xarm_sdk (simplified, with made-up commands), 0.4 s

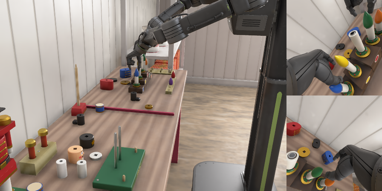R 590 -295 159, -1 1 -100, 99 -17 -1, 26, tips 13 13 105, 13 65 106, 6 37 62, -8 34 55, -18 33 50. L 583 -105 118, 0 0 -100, -94 34 0, 25, tips 13 -13 105, 13 -64 105, 5 -37 62, -8 -34 55, -18 -32 50. Base. Camera 249 1355 507, 18 -92 -34, -98 -19 1
right.set_servo_cartesian([590.1, -295.3, 158.8, -179.6, -0.4, 80.3])
right.set_gripper_position(270)
right.move_thumb(13.0, 12.8, 104.8)
right.move_index(12.6, 65.0, 105.8)
right.move_middle(5.6, 37.0, 61.9)
right.move_ring(-8.1, 33.5, 55.3)
right.move_little(-17.7, 32.6, 49.9)
left.set_servo_cartesian([583.5, -105.3, 117.8, 179.9, 0.1, -109.9])
left.set_gripper_position(259)
left.move_thumb(12.6, -13.3, 104.5)
left.move_index(12.5, -64.4, 105.1)
left.move_middle(5.1, -36.5, 61.9)
left.move_ring(-8.4, -34.3, 55.0)
left.move_little(-18.2, -32.4, 49.8)
base.move(0.0, 0.0, 0.0)

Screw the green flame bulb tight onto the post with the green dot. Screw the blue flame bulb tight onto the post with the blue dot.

right.set_servo_cartesian([563.3, -266.7, 158.2, -179.5, -0.3, 80.3])
right.set_gripper_position(265)
right.move_thumb(13.1, 13.2, 104.8)
right.move_index(12.7, 65.8, 105.0)
right.move_middle(5.6, 37.1, 62.0)
right.move_ring(-8.1, 33.4, 54.7)
right.move_little(-17.5, 32.6, 50.0)
left.set_servo_cartesian([562.4, -69.9, 117.4, 179.8, 0.0, -109.9])
left.set_gripper_position(254)
left.move_thumb(12.4, -13.3, 104.5)
left.move_index(12.1, -63.8, 105.0)
left.move_middle(5.6, -36.4, 62.1)
left.move_ring(-8.4, -34.4, 54.7)
left.move_little(-18.0, -32.5, 49.9)
